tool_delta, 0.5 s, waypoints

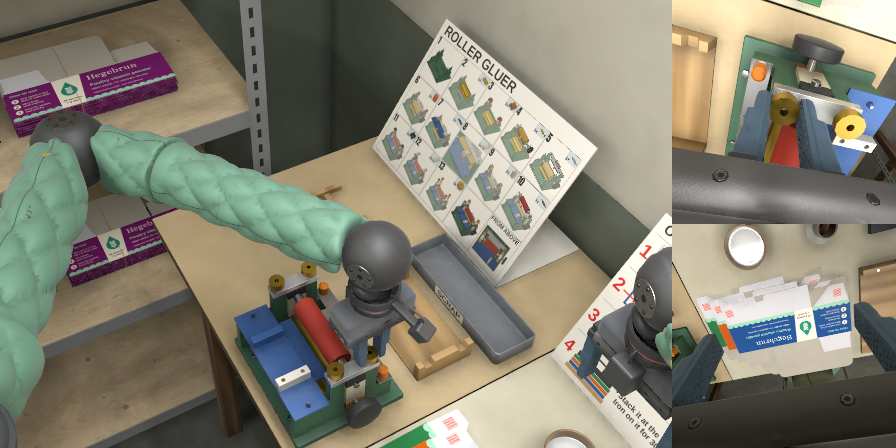R 335 800 476, 0 100 0, 49 0 -87, 110. L 60 962 659, 0 100 0, -84 0 -54, 22. Base. Camera 1103, 1 73 69, 100 -1 0

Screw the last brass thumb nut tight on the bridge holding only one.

R500500500 L499500500499500630478 B500500500
